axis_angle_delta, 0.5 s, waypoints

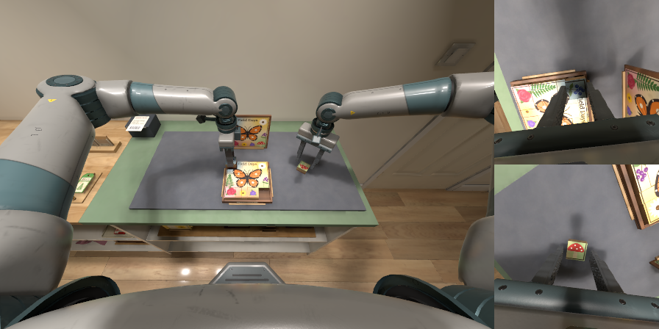R 563 -249 65, 0 0 -100, 61 80 0, 56. L 567 65 80, 0 1 -100, 100 -1 0, 42. Base. Head 0 52. Camera 131 -1 607, 61 0 -79, 0 -100 0

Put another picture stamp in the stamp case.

right position: 0.0 0.0 -1.4
left position: -0.4 -0.4 -2.2; rotation: -0.41 0.58 -0.70 0.6; gripper: 3.2
base: 0.0 0.0 0.0
